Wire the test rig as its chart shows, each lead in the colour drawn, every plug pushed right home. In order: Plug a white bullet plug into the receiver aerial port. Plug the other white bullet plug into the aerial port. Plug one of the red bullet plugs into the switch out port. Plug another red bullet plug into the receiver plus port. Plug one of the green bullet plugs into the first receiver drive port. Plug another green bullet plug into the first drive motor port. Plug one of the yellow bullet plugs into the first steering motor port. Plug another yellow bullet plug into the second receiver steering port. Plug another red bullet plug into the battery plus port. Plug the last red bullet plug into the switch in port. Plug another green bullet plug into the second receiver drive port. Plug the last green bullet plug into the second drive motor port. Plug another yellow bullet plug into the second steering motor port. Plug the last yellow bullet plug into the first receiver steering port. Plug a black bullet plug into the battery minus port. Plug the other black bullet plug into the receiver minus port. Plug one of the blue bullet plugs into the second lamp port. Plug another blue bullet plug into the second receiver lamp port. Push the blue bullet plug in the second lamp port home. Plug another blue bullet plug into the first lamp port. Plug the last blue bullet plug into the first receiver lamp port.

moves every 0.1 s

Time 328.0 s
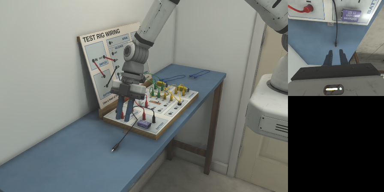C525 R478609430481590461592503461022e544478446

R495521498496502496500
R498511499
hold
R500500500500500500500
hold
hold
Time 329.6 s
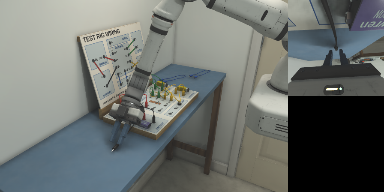C525 R472625421467569436589500454022e532500452

R499512497
R500509499
hold
hold
R500501500500500500478
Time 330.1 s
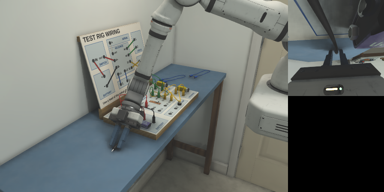C525 R472628420466569436589500454022e530503452

hold
hold
hold
hold
R500498500
R500493500
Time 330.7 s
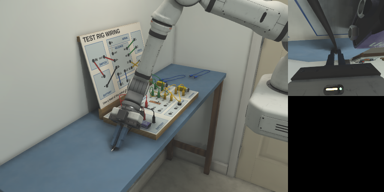C525 R472627420466569436589500454010e530503452

R500484500
R501476500
R500472500
R500474500
R500483499
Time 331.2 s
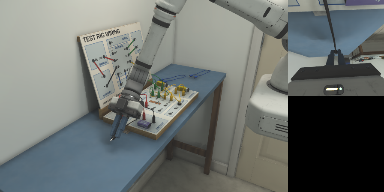C525 R472616420466569436589500454010e534494451

hold
hold
hold
hold
R502489504502500501500
R504479507504499502500
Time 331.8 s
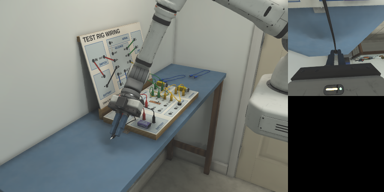C525 R472615421466569436589501454010e535492451

R505474508506497504500
R505478507508496504500
R503481507510496505500
R503481507510496505500
R504484506509495504500
